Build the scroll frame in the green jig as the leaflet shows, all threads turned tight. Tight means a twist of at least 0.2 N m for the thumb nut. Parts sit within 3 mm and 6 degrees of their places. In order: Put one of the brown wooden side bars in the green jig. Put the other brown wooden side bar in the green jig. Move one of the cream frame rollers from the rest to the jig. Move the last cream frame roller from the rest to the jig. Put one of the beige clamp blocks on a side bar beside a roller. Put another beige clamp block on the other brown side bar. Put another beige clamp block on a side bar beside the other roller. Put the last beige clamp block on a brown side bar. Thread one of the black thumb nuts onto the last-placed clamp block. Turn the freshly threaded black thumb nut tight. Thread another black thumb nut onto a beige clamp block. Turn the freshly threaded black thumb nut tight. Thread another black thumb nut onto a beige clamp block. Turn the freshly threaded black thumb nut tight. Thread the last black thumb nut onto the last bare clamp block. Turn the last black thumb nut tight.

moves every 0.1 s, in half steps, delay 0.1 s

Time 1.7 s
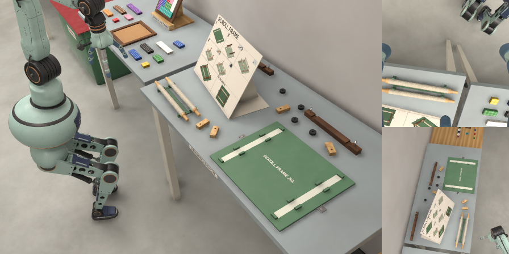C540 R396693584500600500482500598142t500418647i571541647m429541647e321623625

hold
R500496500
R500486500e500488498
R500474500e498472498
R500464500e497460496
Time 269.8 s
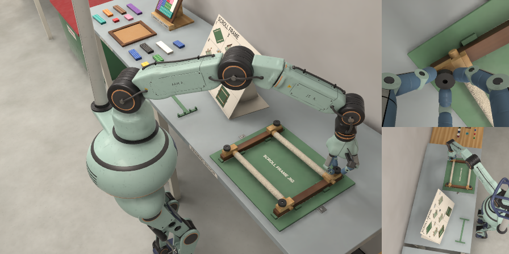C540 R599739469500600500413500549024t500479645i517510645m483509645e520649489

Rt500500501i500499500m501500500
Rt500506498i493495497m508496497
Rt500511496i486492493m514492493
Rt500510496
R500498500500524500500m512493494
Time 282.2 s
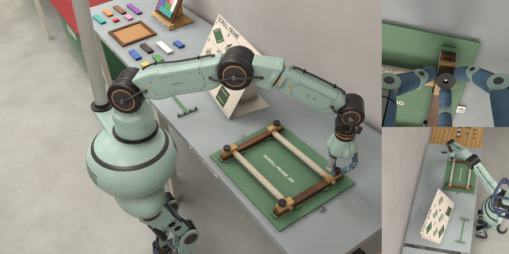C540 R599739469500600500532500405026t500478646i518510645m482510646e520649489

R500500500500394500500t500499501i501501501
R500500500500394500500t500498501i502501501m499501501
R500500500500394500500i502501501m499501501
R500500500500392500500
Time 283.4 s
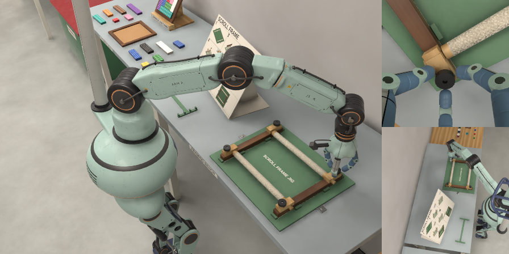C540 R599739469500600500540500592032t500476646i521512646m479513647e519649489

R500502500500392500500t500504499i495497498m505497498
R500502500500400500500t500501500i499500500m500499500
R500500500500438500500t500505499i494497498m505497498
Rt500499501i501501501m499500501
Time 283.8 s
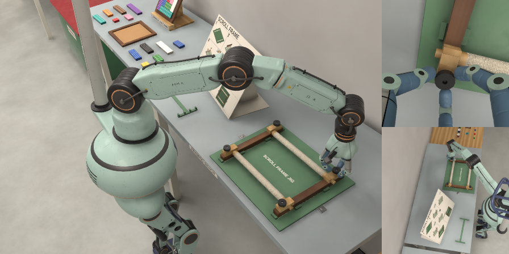C540 R599740469500600500465500594027t500478646i518510646m481511646e520649489

hold
R500500500500500500500m498501501
hold
Rt500506499i496498500m505498500
Rt500506500m509495500
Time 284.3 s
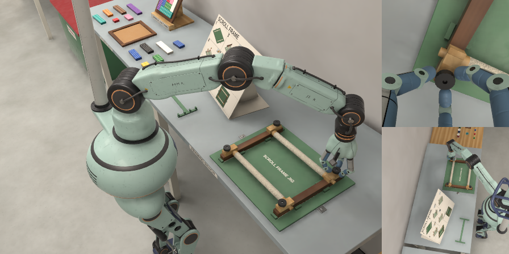C540 R599740469500600500455500589029t500477647i519511646m481511646e520649489

Rm504498500
Rt500501500i500499500m501499500
Rt500507496i492495496m508495495
Rt500513493i485491491m516491490
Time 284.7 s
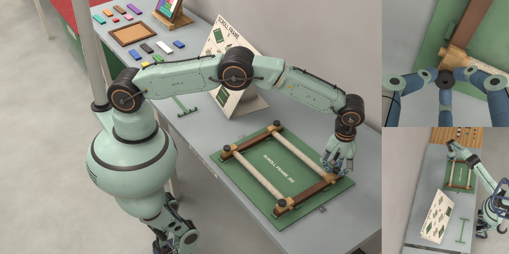C540 R599740469500600500455500590022t500480647i517510647m484510647e520649489

R500502500500508500500t500517491i480488488m521488487
R500500500500544500500t500511495i486492493m514492492
R500500500500584500500
R500500500500602500500i486493493m513491493
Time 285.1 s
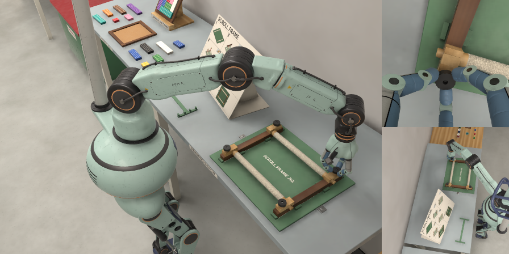C540 R599740469500600500477500597019t500482646i516509646m485510646e520649489

R500500500500608500500t500512494i484492491m515490491
R500500500500608500500t500514493i482491490m517488490
R500500500500608500500t500515492i480490488m518487488
R500500502500606500500i480490489
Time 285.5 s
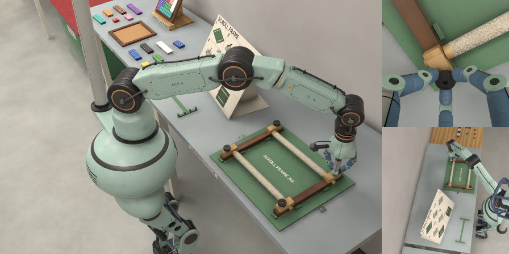C540 R599740469500600500553500585019t500482646i516509646m485509646e520649489

R500500502500608500500
R500500500500608500500t500515493
R500500500500606500500
R500500500500586500500
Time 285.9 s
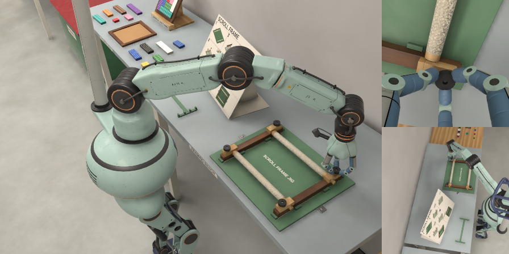C540 R599740469500600500598500522019t500482646i515509646m485509646e520649489

R500500500502564500500
R500500500502554500500t500513494i484491492m516490491
R500500500500552500500t500511496i487493494m513492493
R500500500500550500500t500511495
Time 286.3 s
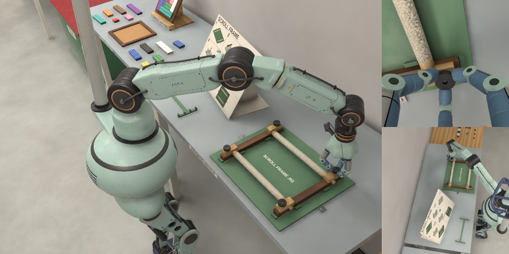C540 R599740469500600501596500473019t500482646i515509646m485509646e520649489

R500500500500552500500i486493493
R500500500500552500500m513491493
R500500500500550500500
R500500500500550500500
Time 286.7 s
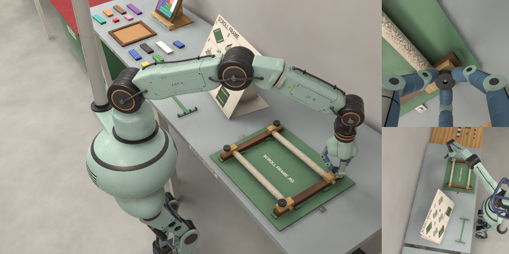C540 R599740469500600500579500439020t500482646i516508646m485510646e520649489

R500500500500552500500
R500500500500552500500t500513494i483494491m514488491
R500500500500550500500t500514493i481493490m515487490
R502500500500552500500t500516492i479492488m517485488
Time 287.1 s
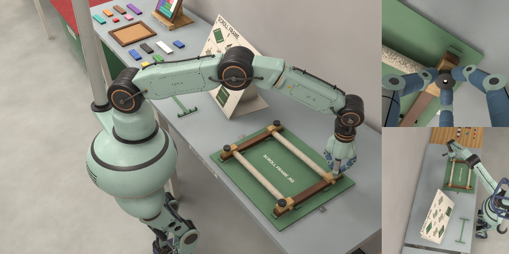C540 R598740469500600500551500414019t500482646i516508646m486510646e520649489

R502500500500550500500
R500500500500538500500i479493488
R502500500500524500500i478494489m516484489
R502500500500518500500
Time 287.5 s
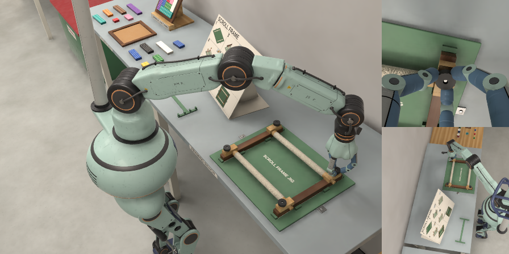C540 R598740469500600501522500402019t500482646i517507646m487511646e519649489

R502500500500518500500
R500500500500496500500
Ri477495488m515482489
hold
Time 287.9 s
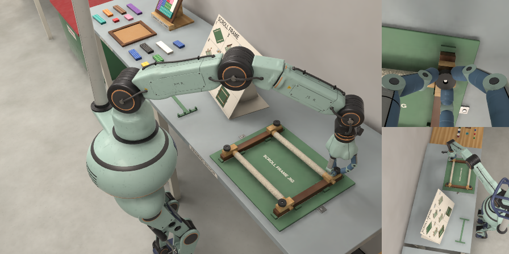C540 R598740469500600501519501402019t500482646i517507646m486510646e520649489

hold
hold
R500500500500514500500
R500500500500528500500
R500500500500534500500i477495488m514482488
